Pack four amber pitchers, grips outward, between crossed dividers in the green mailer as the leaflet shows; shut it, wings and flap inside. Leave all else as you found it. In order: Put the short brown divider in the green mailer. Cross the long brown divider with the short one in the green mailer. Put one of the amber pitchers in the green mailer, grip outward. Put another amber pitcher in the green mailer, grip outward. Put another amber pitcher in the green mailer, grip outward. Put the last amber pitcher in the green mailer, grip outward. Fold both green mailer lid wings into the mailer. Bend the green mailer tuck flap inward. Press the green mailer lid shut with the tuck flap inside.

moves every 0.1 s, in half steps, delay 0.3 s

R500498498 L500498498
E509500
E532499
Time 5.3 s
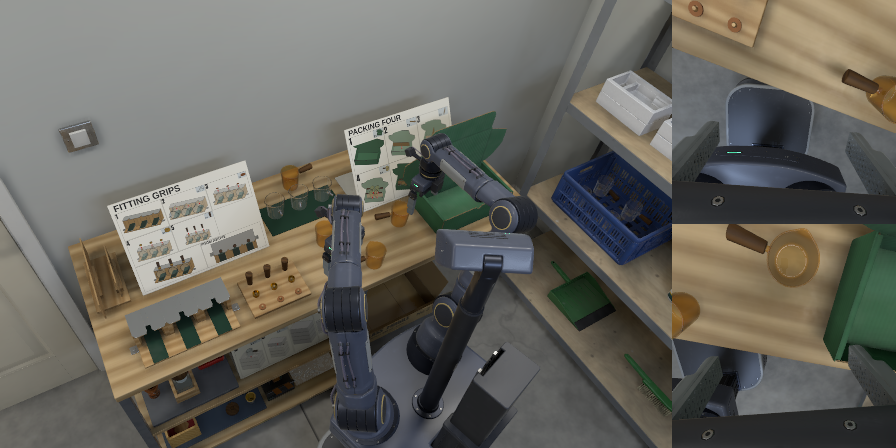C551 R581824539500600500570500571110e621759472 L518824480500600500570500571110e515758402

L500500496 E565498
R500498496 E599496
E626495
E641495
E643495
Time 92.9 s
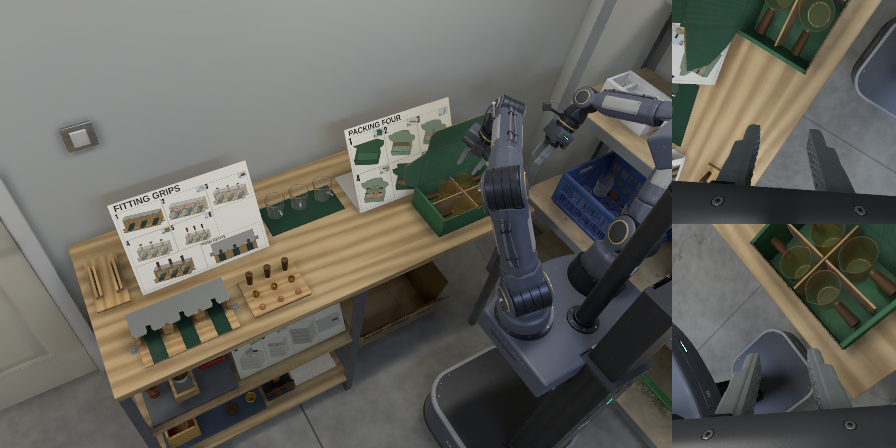C551 R671800566452585478509530595040e746721517 L608784536477597511577525441040e603719450

R529446427536500513500 L527492396521516491500
R532458433532498515500 L517492401516520490500
R536480449525494520500 L490490414519522493500
R536504473517488523500 L459488438522524496500
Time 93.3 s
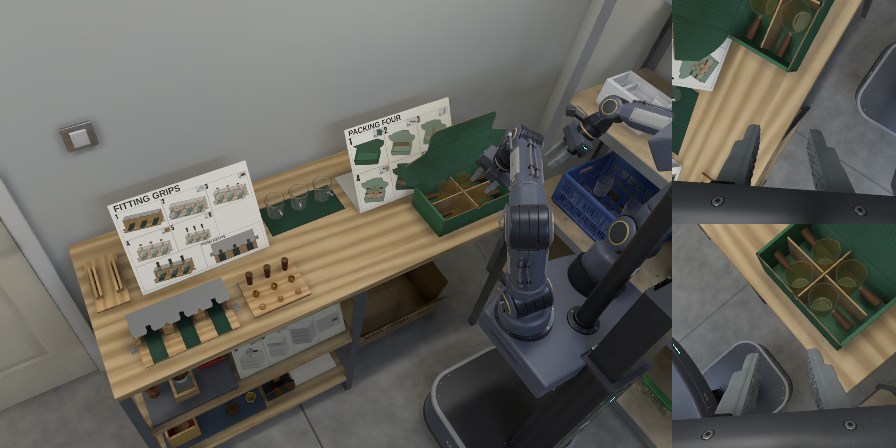C551 R675788553447585499510507599040e748717491 L614782518481594529574533441040e609718425

R521522516508480528500 L427486471525524498500
R502530552501476530500 L405486502526524504500
R484532582495478524500 L397490530519524509500
R474530597492478522500 L397494545511526509500
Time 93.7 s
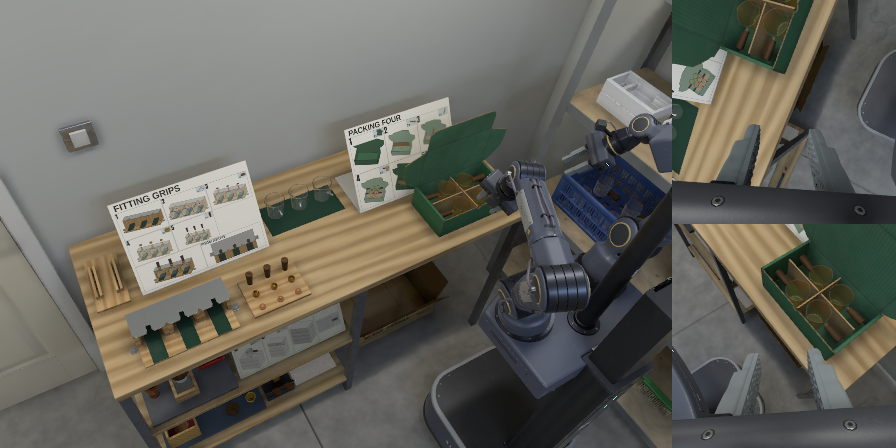C551 R683784542434574512505488599040e752721468 L611779499493588547565540435040e621729393

R466520600490478518500 L402500558504528511500
R462508602491476516500 L407504567499528513500
R457494598491476513500 L416506572494528513500
R456484597492476512500 L422508578492528512500
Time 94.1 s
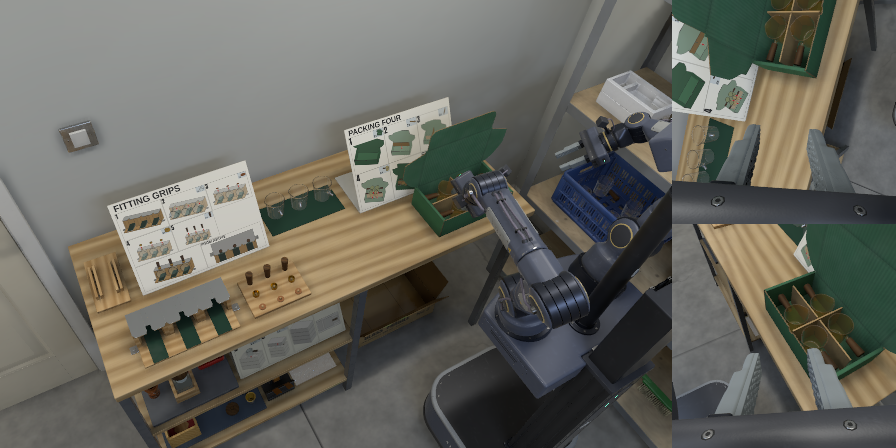C551 R679790559421561497490492599040e748717500 L590778505499581559551551430040e615726399

R458480594495476506500 L435514584488524508500
R464484593497478500500 L448522587485518505500
R471500600502480491500 L462532592479510500500
R481522601507484482500 L477538594477502496500
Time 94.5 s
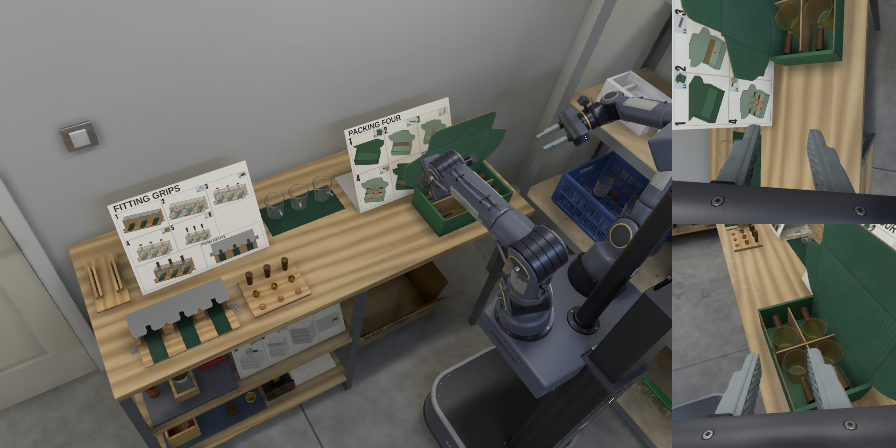C551 R670789580418553479473497596040e740724528 L573779521505584555531551420040e609718425

R491540598511486475500 L492542594474496493500
R498550597512488471500 L504546593473492492500
R504558593515492468500 L512548593470486492500
R507558583516494469500 L516548588470482492500
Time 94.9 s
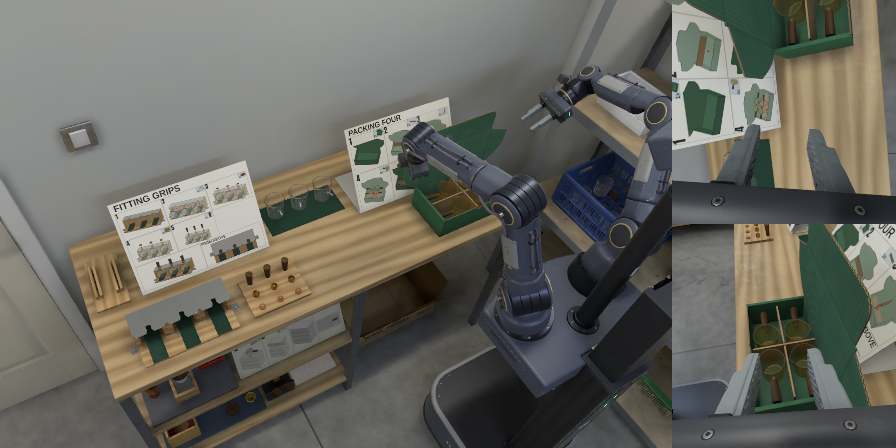C551 R665791601427560468459499591040e728737548 L566786541509591540527537411040e605719457

R509546566515494473500 L523548583471480493500
R509532545511496481500 L522544575473480495500
R506516521 L521534558477482496500
R502504504503500497500 L514524539484486497500
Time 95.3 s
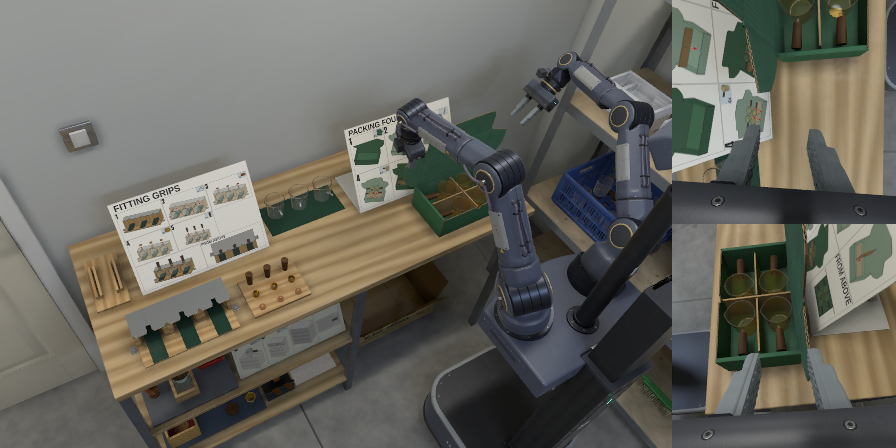C551 R666803619444577470453500588040e716753561 L568796560511597520537515408040e604732485

L508512518
hold
hold
hold
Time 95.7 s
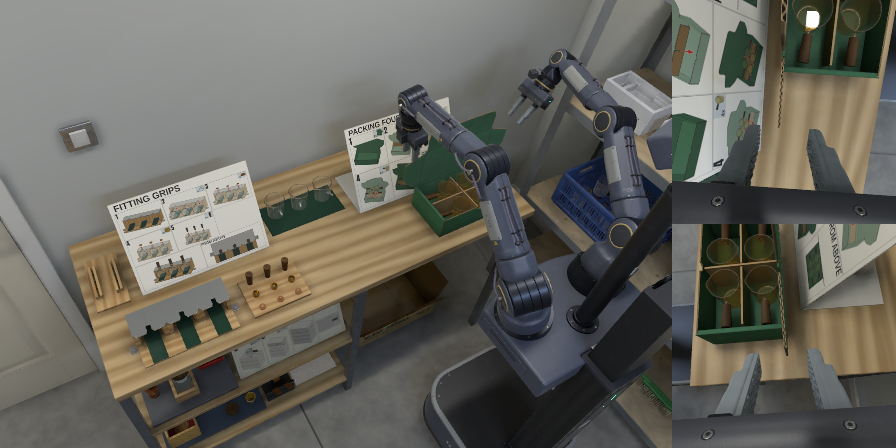C551 R666806624450582472452500587040e714757563 L572803572512599507548500412040e604744499

hold
hold
L498498496
hold
hold
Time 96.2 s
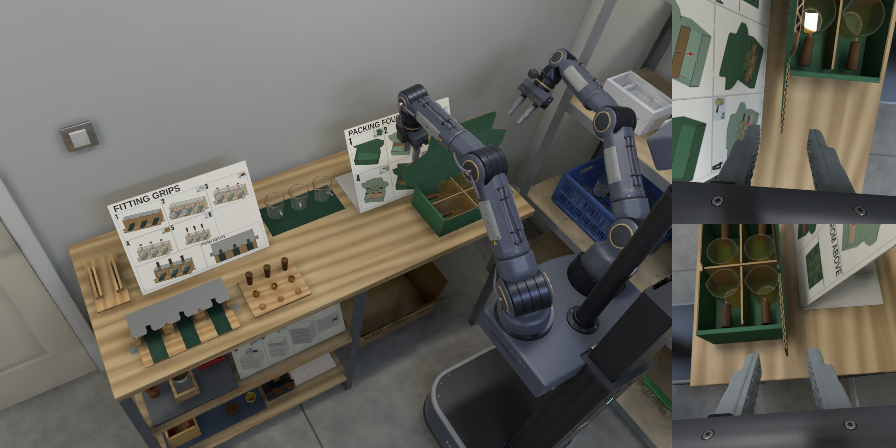C551 R666806624450582472452500588040e714757563 L572804572512599507548500412040e604744499

hold
R492510493 L501514498499500502500
R485522490498502499500 L503528500
R481530486 L504538501e507512514
R479532484 L504540501
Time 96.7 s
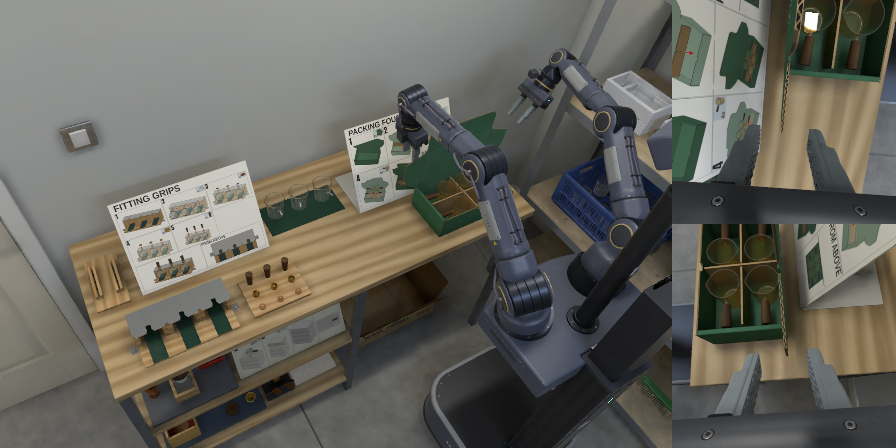C551 R666806624450582472452500588040e714757563 L572804572512599507548500412040e604744499

R479530484 L506540500
R481528486 L506534500
R483526486 L504532498
R486522488 L504526498
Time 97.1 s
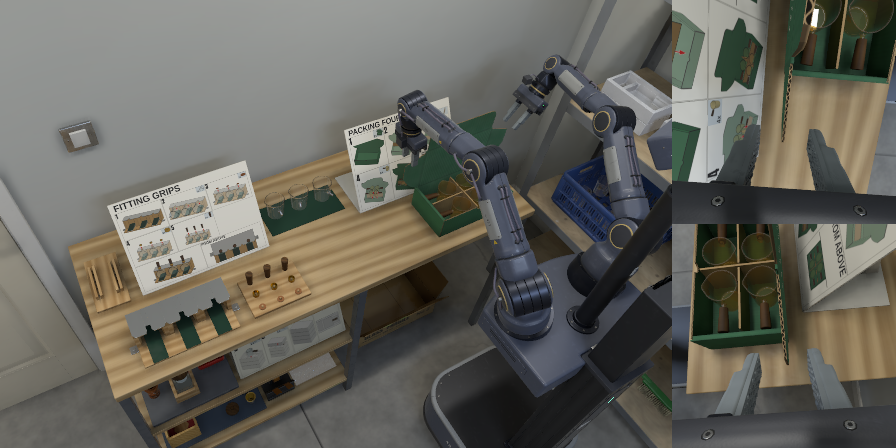C551 R663812622450582472452501588040e713756562 L572811572512599506548500412040e605745501

R491512492 L501516498
hold
hold
R503498497500500500496 L501498496500500500496
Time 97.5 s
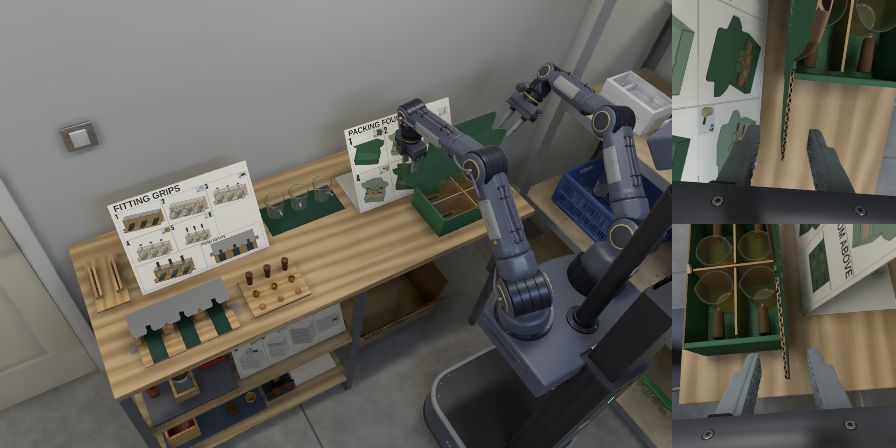C551 R659818620450582472452501588040e712755562 L573818573512599506548500412040e605746502

hold
R501498498500500500496 L501498498500500500496
R500498497
R501498496500500500496 L500498497500500500496
